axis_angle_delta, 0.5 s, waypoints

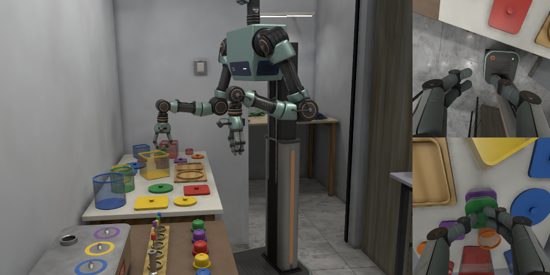R 469 -280 907, 5 -4 -100, 97 -24 6, 9, tips 0 -13 143, 12 11 145, -12 14 146. L 262 258 988, 0 0 -100, 0 -100 0, 31, tips 0 24 146, 12 -23 147, -12 -23 147. Base. Camera 837 1607 1323, -31 -93 -19, -95 32 -3

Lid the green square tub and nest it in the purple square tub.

right position: 0.2 -0.1 -4.4; rotation: -0.29 -0.95 -0.13 0.8; gripper: 0.0; thumb: 0.0 2.5 -1.3; index: 0.0 -2.0 -1.0; middle: 0.0 -2.4 -1.2
left position: -0.1 -0.1 0.1; rotation: -0.28 -0.96 0.06 0.1; gripper: 3.1; thumb: 0.0 0.1 0.1; index: 0.0 0.0 0.0; middle: 0.0 0.0 0.0
base: 0.0 0.0 0.0
